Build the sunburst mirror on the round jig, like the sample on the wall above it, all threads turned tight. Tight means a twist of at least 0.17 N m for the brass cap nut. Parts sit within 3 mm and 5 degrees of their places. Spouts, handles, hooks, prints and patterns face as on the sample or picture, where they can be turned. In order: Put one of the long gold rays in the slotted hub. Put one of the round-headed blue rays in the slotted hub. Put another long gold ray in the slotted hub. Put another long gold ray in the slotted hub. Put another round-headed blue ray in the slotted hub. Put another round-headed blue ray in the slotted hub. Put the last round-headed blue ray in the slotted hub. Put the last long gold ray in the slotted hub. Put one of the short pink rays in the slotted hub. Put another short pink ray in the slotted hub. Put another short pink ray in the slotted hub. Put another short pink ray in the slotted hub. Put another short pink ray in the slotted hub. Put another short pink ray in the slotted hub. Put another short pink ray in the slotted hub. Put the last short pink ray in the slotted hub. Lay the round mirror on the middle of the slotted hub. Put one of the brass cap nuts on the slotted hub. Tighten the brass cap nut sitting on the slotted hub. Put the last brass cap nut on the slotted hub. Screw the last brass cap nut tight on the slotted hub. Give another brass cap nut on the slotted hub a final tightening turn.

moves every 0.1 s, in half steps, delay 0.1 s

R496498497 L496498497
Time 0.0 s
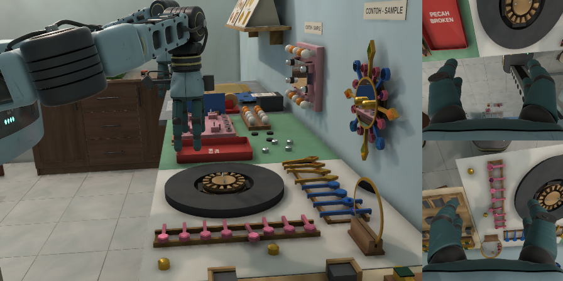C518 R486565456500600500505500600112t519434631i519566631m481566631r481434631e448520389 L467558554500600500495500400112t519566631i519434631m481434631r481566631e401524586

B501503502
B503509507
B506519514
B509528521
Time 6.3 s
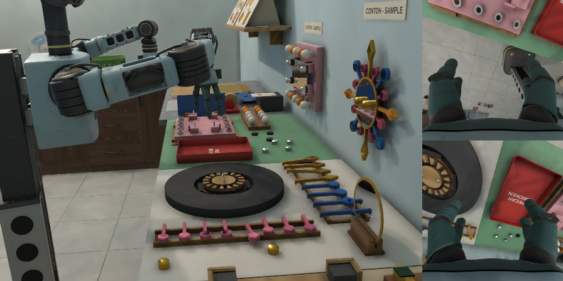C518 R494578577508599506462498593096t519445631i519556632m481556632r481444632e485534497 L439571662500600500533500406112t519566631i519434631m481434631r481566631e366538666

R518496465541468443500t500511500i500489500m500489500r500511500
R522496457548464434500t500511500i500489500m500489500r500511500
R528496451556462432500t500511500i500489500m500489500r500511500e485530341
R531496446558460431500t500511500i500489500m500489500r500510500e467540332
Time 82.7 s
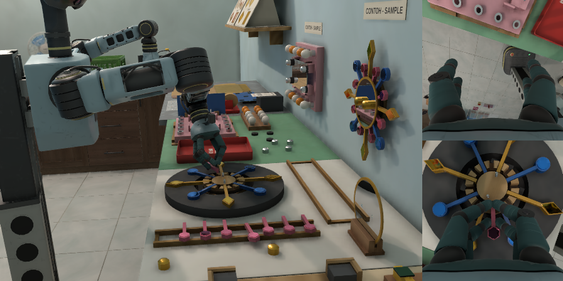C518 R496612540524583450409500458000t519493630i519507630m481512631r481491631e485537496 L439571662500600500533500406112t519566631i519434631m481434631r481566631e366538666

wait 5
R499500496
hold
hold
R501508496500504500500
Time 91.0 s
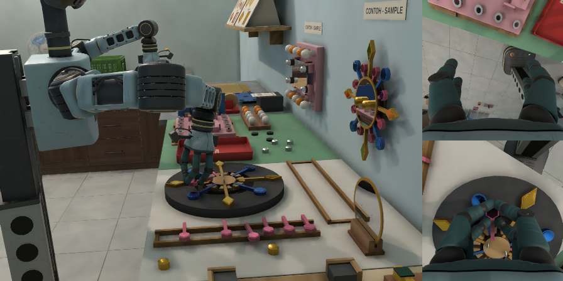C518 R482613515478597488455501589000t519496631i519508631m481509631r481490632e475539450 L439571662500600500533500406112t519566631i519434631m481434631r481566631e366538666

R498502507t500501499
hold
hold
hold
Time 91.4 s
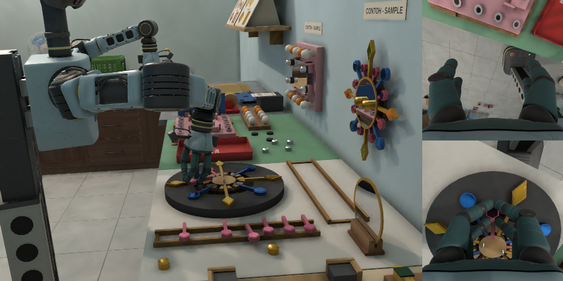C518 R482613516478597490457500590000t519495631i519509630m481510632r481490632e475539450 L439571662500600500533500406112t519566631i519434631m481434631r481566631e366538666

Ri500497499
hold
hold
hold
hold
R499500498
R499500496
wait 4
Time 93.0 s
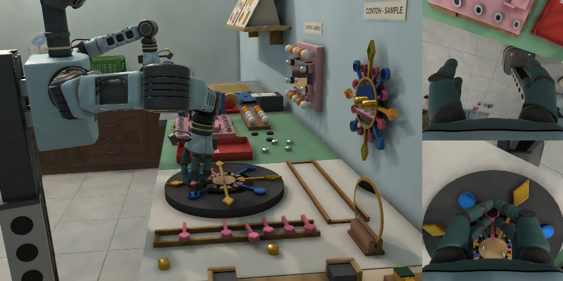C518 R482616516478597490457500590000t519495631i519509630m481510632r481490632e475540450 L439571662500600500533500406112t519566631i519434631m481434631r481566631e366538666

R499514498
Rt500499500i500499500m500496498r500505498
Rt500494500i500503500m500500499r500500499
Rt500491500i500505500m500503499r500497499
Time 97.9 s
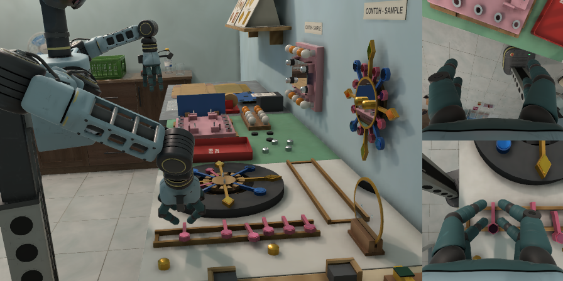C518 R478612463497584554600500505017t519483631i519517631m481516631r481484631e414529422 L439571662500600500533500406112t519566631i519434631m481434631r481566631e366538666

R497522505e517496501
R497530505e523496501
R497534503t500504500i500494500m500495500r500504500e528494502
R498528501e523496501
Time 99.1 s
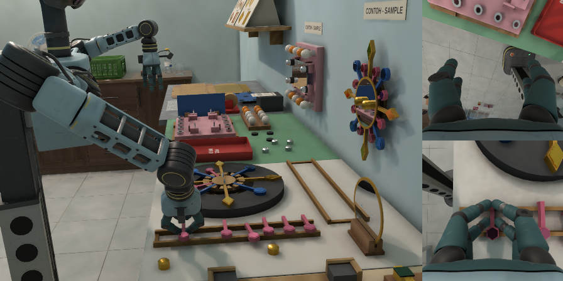C518 R478618463497584554600500505000t519492631i519506631m481511631r481488631e419526422 L439571662500600500533500406112t519566631i519434631m481434631r481566631e366538666

R497448518500470500500t500502498i500494497m500494498r500507498
R499444530500448500500m500494498
R499444542500428500500t500503498m500494498r500507498
R500460552500406500500t500503499
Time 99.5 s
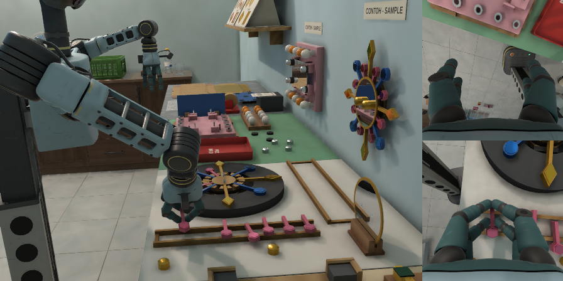C518 R478610467487584553597500524000t519492630i519505631m481510631r481489631e422524423 L439571662500600500533500406112t519566631i519434631m481434631r481566631e366538666

R498476559500390500500i500495498
R499492563503380501500
R501498563503378501500
R502500565501378502500
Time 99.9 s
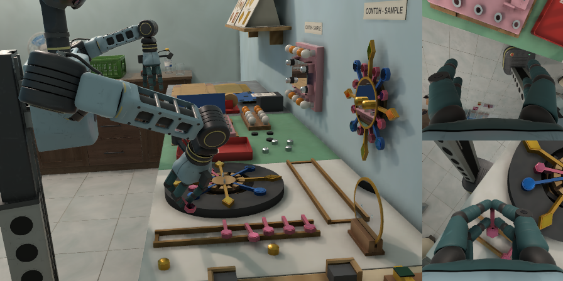C518 R477606476458584535565500576000t519492631i519505631m481510631r481489631e439538423 L439571662500600500533500406112t519566631i519434631m481434631r481566631e366538666

R501498563500378500500e614636548
R504498564499378498500e609624566
R506498563499378498500e608588581
R506498563500380500500e605536586
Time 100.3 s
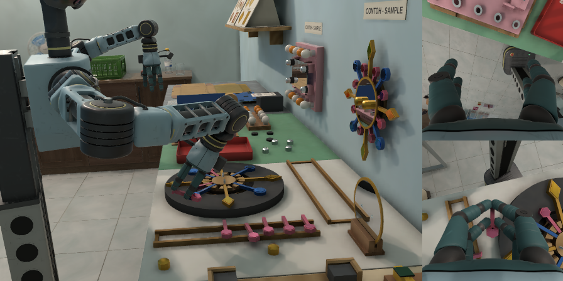C518 R477606485445584500500500600000t519492631i519505631m481510631r481489631e457558432 L439571662500600500533500406112t519566631i519434631m481434631r481566631e366538666

R507498563500384500500t500502499e599490586
R509498560499384498500i500496498e591460588
R509498560499382498500e584444593
R509498562499378498500e575432596
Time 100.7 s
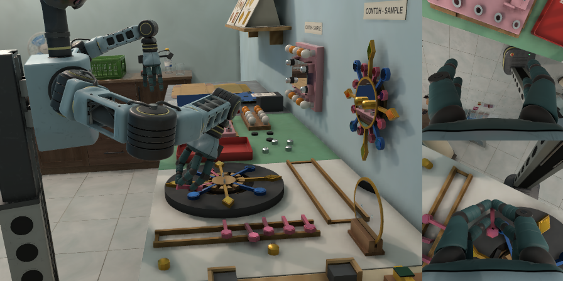C518 R479606495457584466437500578000t519492631i519505631m481510631r481489631e473555446 L439571662500600500533500406112t519566631i519434631m481434631r481566631e366538666

R512498563500378500500e564420601 Le500500500
R512496565500378500500e550404604
R513498567500378500500e535394604
R513498567500378500500e522410596
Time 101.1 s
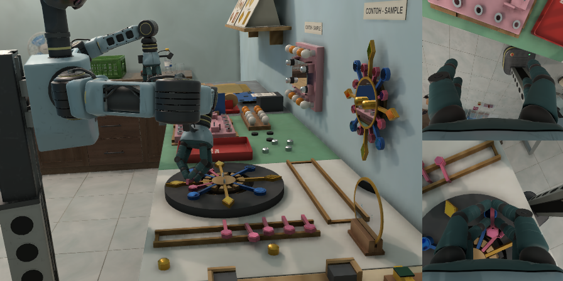C518 R482606506490584446402500518000t519492631i519505631m481510631r481489631e482541464 L439571662500600500533500406112t519566631i519434631m481434631r481566631e366538666

R513500567502378499500e512438576
R514504569502378499500e507464554
R512512572502378499500t500502499
R511518568502386499500
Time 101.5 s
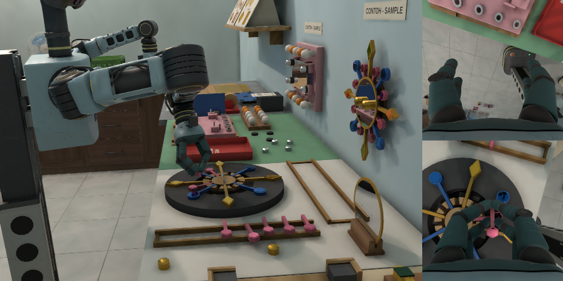C518 R486607520531584455418500443000t519492631i519505631m481510631r481489631e484532475 L439571662500600500533500406112t519566631i519434631m481434631r481566631e366538666

R507524563500396500500
R506522551503416501500e501510504
R502520539503436501500e503512495
R501514523503460501500
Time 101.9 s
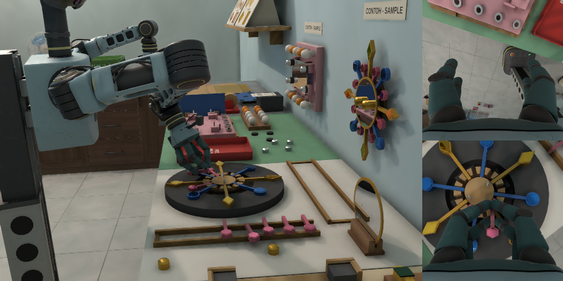C518 R488610529548584474454499411000t519492630i519505631m481510631r481489631e484532477 L439571662500600500533500406112t519566631i519434631m481434631r481566631e366538666

hold
R499502503502492499500
hold
R499500498i500497498
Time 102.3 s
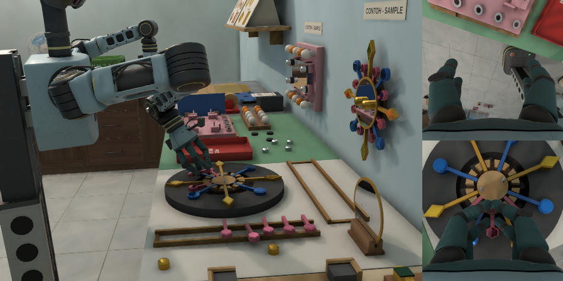C518 R488612531551584481466500406000t519492630i519505631m481510631r481489631e484533477 L439571662500600500533500406112t519566631i519434631m481434631r481566631e366538666

hold
hold
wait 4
R498500494
hold
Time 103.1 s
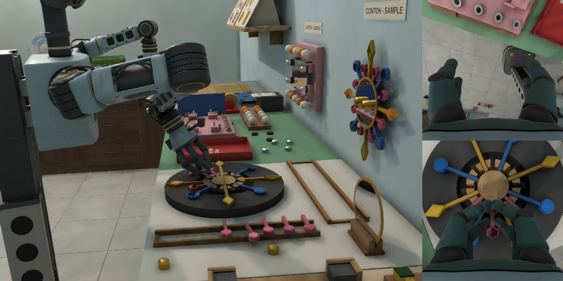C518 R488612531551584482466500406000t519492630i519505630m481510631r481489631e484533476 L439571662500600500533500406112t519566631i519434631m481434631r481566631e366538666

hold
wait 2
R499502496
R499504496
R499510496
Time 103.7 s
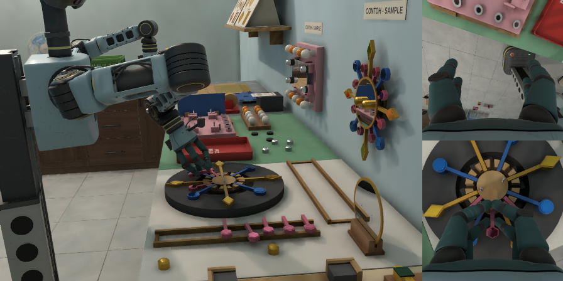C518 R488612531551584482466500406000t519492630i519505630m481510631r481489631e484533476 L439571662500600500533500406112t519566631i519434631m481434631r481566631e366538666

R499512496
R499514496
R499514496
R499512498
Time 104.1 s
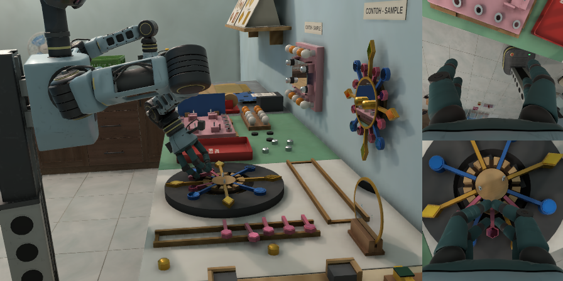C518 R488614531551584482466500406000t519492630i519505630m481510631r481489631e485535477 L439571662500600500533500406112t519566631i519434631m481434631r481566631e366538666

R499510498
R499506498
R499506498
Rt500499500i500500499m500496499r500504499
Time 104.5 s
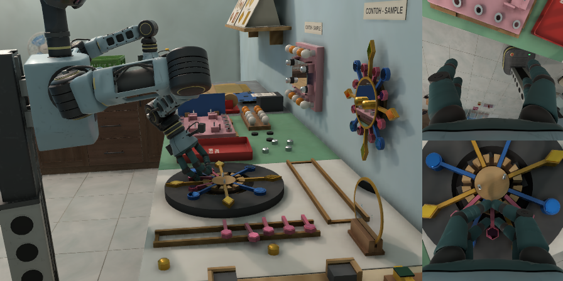C518 R488616531551584482466500406000t519492630i519505630m481510631r481489631e485535477 L439571662500600500533500406112t519566631i519434631m481434631r481566631e366538666

Rt500496500i500505500m500500499r500500499
Rt500494501i500509501m500503500r500498500
Rm500503500r500498500
Rm500503500r500498500
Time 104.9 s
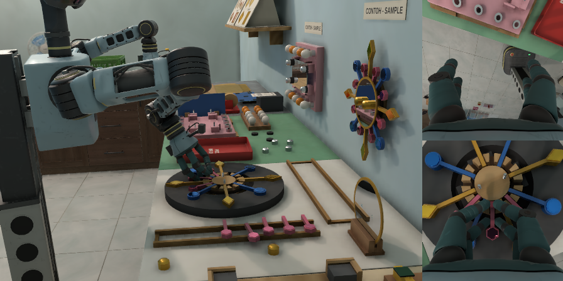C518 R488616531551584482466500406010t519486631i519513631m481512631r481488631e485536477 L439571662500600500533500406112t519566631i519434631m481434631r481566631e366538666

R499498496
R499496496m500501500
R497490499
R497482499t500501500i500499500
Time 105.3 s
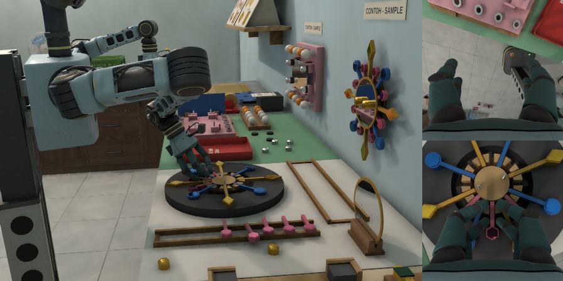C518 R488616531551584482466500406012t519486631i519514631m481513631r481487631e485535477 L439571662500600500533500406112t519566631i519434631m481434631r481566631e366538666

R497472499t500498500i500502500m500503500r500497500
R497464499
R499462496
R502468480501506502500
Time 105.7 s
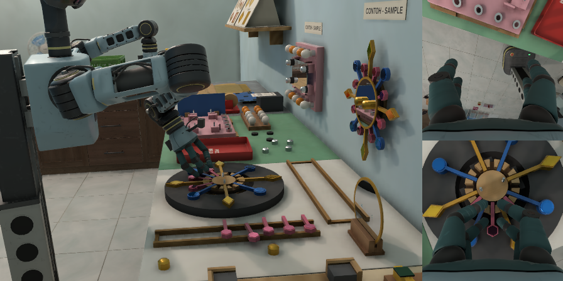C518 R488611531551584482466500406015t519484631i519516631m481516631r481484631e484533475 L439571662500600500533500406112t519566631i519434631m481434631r481566631e366538666

R507474462501516504500t500499500i500501500
R513484435502528508500
R520492412506540511500
R525498387508552512500
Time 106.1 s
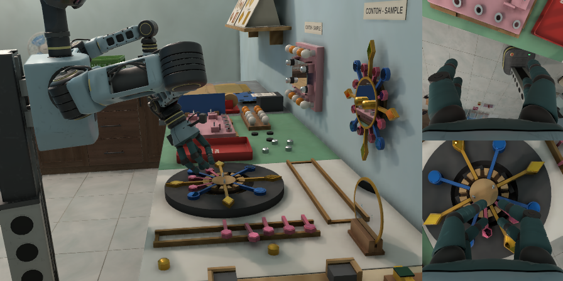C518 R490607522546586477455500411017t519483631i519516631m481516631r481484631e481532465 L439571662500600500533500406112t519566631i519434631m481434631r481566631e366538666

R529500369509560514500e441516376
R528502357511564513500
R528502352512566513500
R526502353512568511500
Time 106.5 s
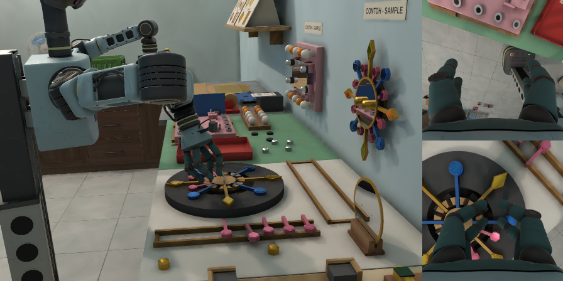C518 R495608500529591470427500432017t519483631i519516631m481516631r481484631e470537444 L439571662500600500533500406112t519566631i519434631m481434631r481566631e366538666

R526502353514568510500
R526508353516568510500
R525514355515566508500
R522520365514562504500
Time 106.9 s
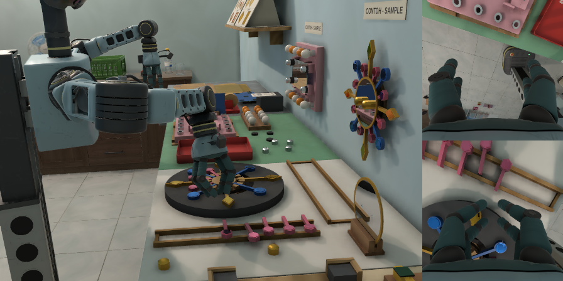C518 R499609476511595471407500464017t519483631i519516631m481516631r481484631e452546428 L439571662500600500533500406112t519566631i519434631m481434631r481566631e366538666

R519524381511554503500
R514524405509544501500
R511522429506532500500
R506514458502520499500
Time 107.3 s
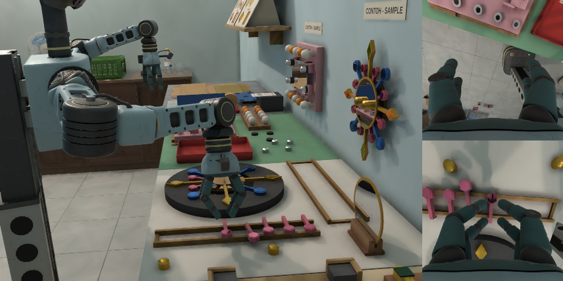C518 R502613459502597476400500491017t519483631i519516631m481516631r481484631e443551423 L439571662500600500533500406112t519566631i519434631m481434631r481566631e366538666

R502506479
hold
R499498498500500500500
hold
hold
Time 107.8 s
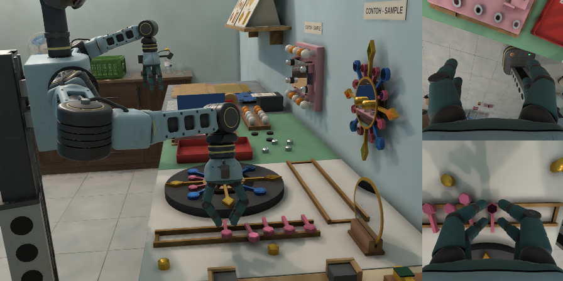C518 R502614457501597476400500495017t519483631i519516631m481516631r481484631e442551423 L439571662500600500533500406112t519566631i519434631m481434631r481566631e366538666

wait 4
R496498501
hold
hold
R498500501
hold
hold
R499510498
R499522498
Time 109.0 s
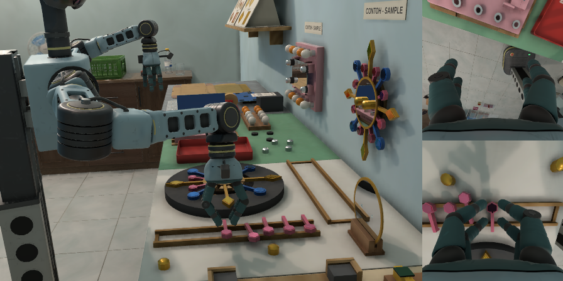C518 R502614457501597476400500495017t519483631i519516631m481516631r481484631e442551423 L439571662500600500533500406112t519566631i519434631m481434631r481566631e366538666

R499532498
R500534500t500506500i500494500m500495500r500506500
R499528498
R497520499m500495500
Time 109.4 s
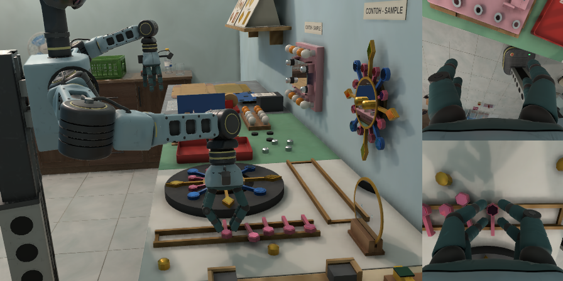C518 R502619457501597476400500495013t519486631i519515631m481515631r481486631e443551423 L439571662500600500533500406112t519566631i519434631m481434631r481566631e366538666

Rt500506500i500494500m500495500r500506500
R498504501t500506500i500494500m500495500r500506500
Rt500506500i500494500m500499500r500501500
R498498501t500501499i500497499m500497499r500504498
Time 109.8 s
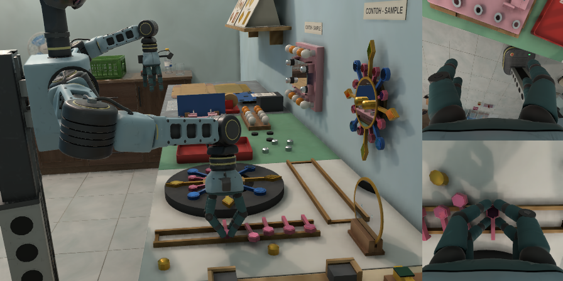C518 R502621457501597476400500495000t519493632i519508632m481511632r481490632e443551424 L439571662500600500533500406112t519566631i519434631m481434631r481566631e366538666

R497488499t500504497i500493496m500491496r500509495
R498474501t500507495i500488493m500485493r500515493
R496458514500504500500t500509495i500485492m500482491r500518491
R494448533500508500500i500486493r500517492
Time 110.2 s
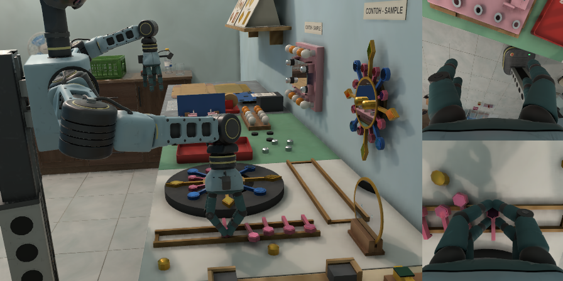C518 R502618457501597476400500495000t519494630i519506630m481510631r481491631e443551423 L439571662500600500533500406112t519566631i519434631m481434631r481566631e366538666

R491442557500514500500i500487493
R488444580500520500500
R485458604500524500500
R481478619500528500500t500506497i500491495m500487494r500513494
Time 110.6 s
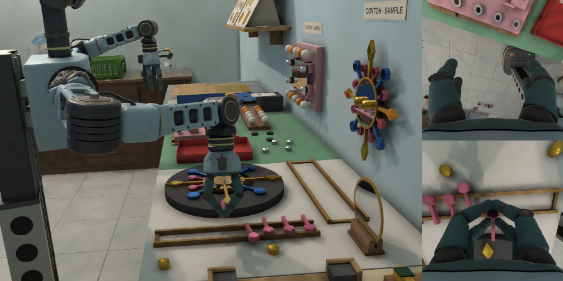C518 R501609467499597476400500504000t519494630i519505630m481510631r481491631e449547426 L439571662500600500533500406112t519566631i519434631m481434631r481566631e366538666

R479498631500532500500t500500499i500499499m500495498r500505498
R478512633501532502500t500499500e595464573
R479520624503530501500i500499499e589470581
R482524609503526501500e575478577
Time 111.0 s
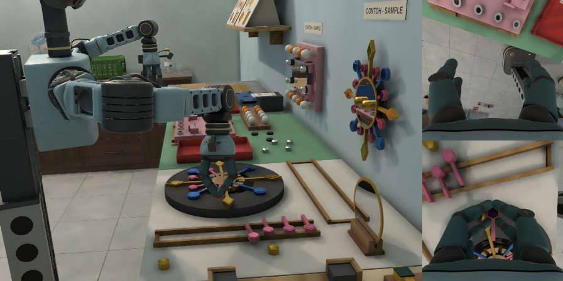C518 R498609488495597475402500520000t519493630i519506630m481511631r481491631e465541437 L439571662500600500533500406112t519566631i519434631m481434631r481566631e366538666

R486522586502522499500t500501500e556484562
R487520565502516499500t500503499i500496498m500492497r500508497
R491514538502510499500t500507497i500490495m500486494r500514494
hold
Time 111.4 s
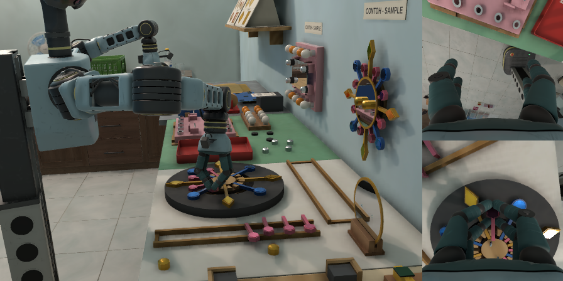C518 R496612502492597476405500532000t519493630i519506630m481511631r481491631e473539447 L439571662500600500533500406112t519566631i519434631m481434631r481566631e366538666

Rt500501500i500498500m500494498r500506498
Ri500499500r500505498
hold
Rt500501500
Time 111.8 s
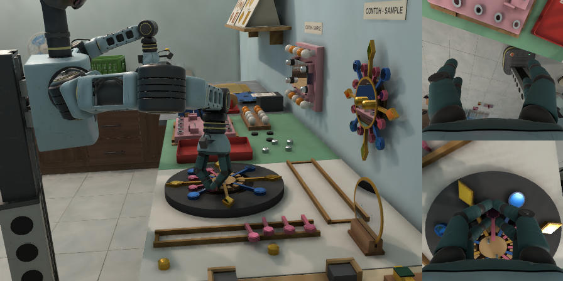C518 R495613503492597477406500533000t519493630i519507630m481511631r481491631e473540447 L439571662500600500533500406112t519566631i519434631m481434631r481566631e366538666

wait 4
Ri500497499
Rt500502499
hold
hold
R499506498
R499514496500502500500
R499520496
R499520498
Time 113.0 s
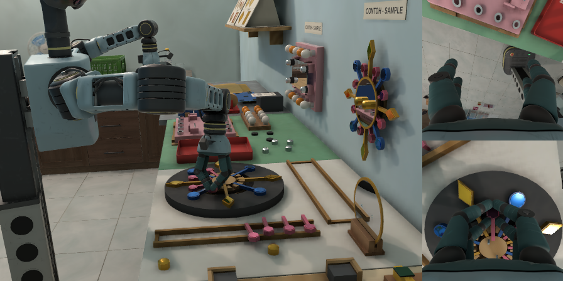C518 R495615503492597477406500534000t519493630i519507630m481511631r481491631e473540447 L439571662500600500533500406112t519566631i519434631m481434631r481566631e366538666

R499516498
R500512500m500494498
R497506499t500499500i500499499m500496498r500504498
Rt500496500i500503500m500500499r500499499
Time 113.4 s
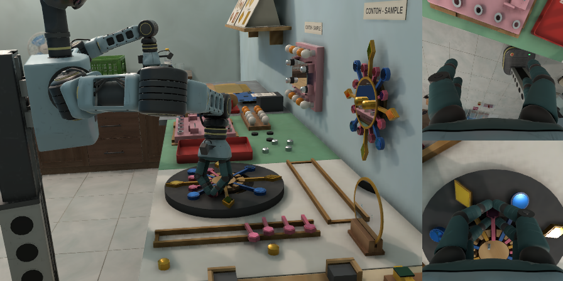C518 R496617503492597477406500534000t519493630i519507630m481511631r481491631e474541448 L439571662500600500533500406112t519566631i519434631m481434631r481566631e366538666

R497500499t500494501i500506501m500502500r500497500
Ri500506501m500502500r500496500
Rm500502500
Rm500501500
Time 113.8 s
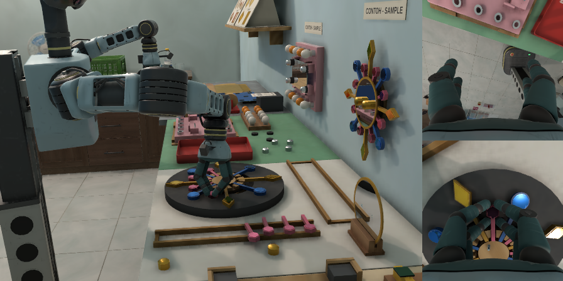C518 R496617503492597477406500534008t519488631i519511631m481513631r481488631e474541448 L439571662500600500533500406112t519566631i519434631m481434631r481566631e366538666

R497496499
R497490499
R497480499
R497472499t500496500i500504500m500503500r500497500
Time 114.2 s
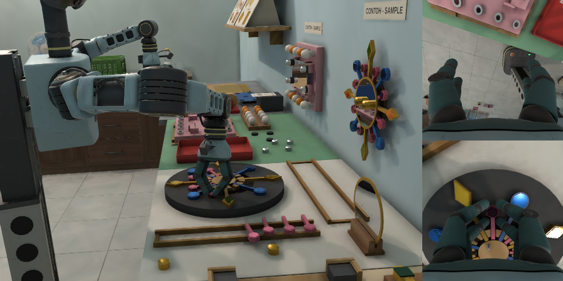C518 R495616503492597477406500534010t519487631i519513631m481513631r481486631e473541447 L439571662500600500533500406112t519566631i519434631m481434631r481566631e366538666

R499466498
R501464496i500503500
R507466481500494500500
R513472462500488500500
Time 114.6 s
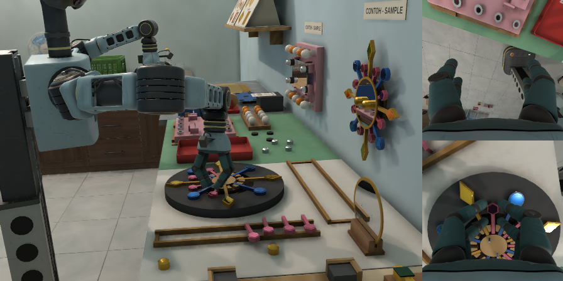C518 R496610502492597477405500533017t519483631i519516631m481516631r481484631e472539446 L439571662500600500533500406112t519566631i519434631m481434631r481566631e366538666

R525482433500480500500
R534492409500474500500
R544498383500466500500
R552500366500460500500
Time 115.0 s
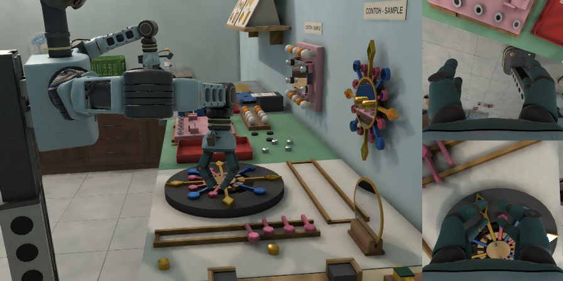C518 R502608487496597477402500518017t519483631i519516631m481516631r481483631e465541438 L439571662500600500533500406112t519566631i519434631m481434631r481566631e366538666

R557506356500456500500
R558512353497456499500
R553518363497458499500
R547522378497462499500
